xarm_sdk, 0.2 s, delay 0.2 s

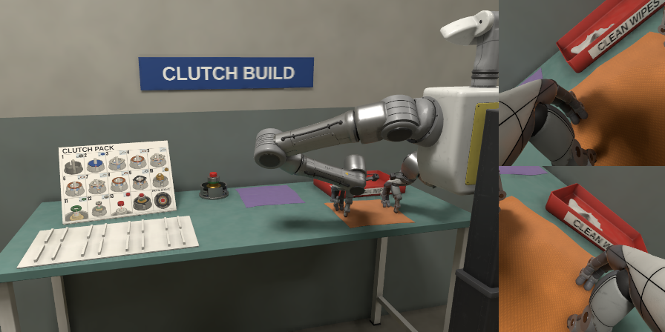R 444 -17 16, 0 0 -100, 100 -5 0, 47, tips 13 19 134, 25 82 136, 7 83 135, -11 43 71. L 455 189 16, 1 0 -100, -100 5 -1, 48, tips 13 -19 134, 25 -82 135, 6 -83 135, -11 -43 71. Base. Camera -843 885 564, 94 -23 -25, -24 -97 0
right.set_servo_cartesian([443.9, -17.3, 16.5, 179.8, 0.1, 87.0])
right.set_gripper_position(387)
right.move_thumb(13.4, 19.2, 134.3)
right.move_index(25.5, 82.4, 135.6)
right.move_middle(6.9, 82.8, 135.3)
right.move_ring(-10.8, 43.3, 71.4)
left.set_servo_cartesian([455.2, 189.0, 16.1, -179.6, 0.0, -93.1])
left.set_gripper_position(390)
left.move_thumb(13.4, -18.9, 134.0)
left.move_index(25.4, -82.3, 135.3)
left.move_middle(6.4, -82.9, 135.0)
left.move_ring(-10.7, -43.5, 71.5)
base.move(0.0, 0.0, 0.0)

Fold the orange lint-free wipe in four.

right.set_servo_cartesian([443.5, -17.5, 14.8, 180.0, 0.2, 87.0])
right.set_gripper_position(194)
right.move_thumb(15.5, 32.2, 134.5)
right.move_index(25.5, 69.1, 135.7)
right.move_middle(7.0, 70.5, 135.5)
right.move_ring(-10.9, 43.3, 71.5)
left.set_servo_cartesian([454.7, 189.0, 14.8, -179.8, -0.1, -93.1])
left.set_gripper_position(219)
left.move_thumb(15.5, -30.8, 134.1)
left.move_index(25.5, -70.5, 135.4)
left.move_middle(6.4, -71.5, 135.1)
left.move_ring(-10.7, -43.7, 71.7)
base.move(0.0, -0.1, 0.0)
